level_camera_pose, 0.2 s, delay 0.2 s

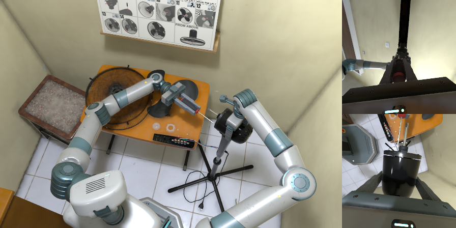R 250 1276 543, 3 100 -1, 67 -1 74, 108. L 78 1340 671, 74 -7 -67, 67 19 72, 30. Base. Camera 2259, -3 90 44, 100 3 0
R562819386503600499567499574108 L519835418574493433567519572030 B500500500

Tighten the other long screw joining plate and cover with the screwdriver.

R563819386503600499567499574098 L521836420575493434524596517000
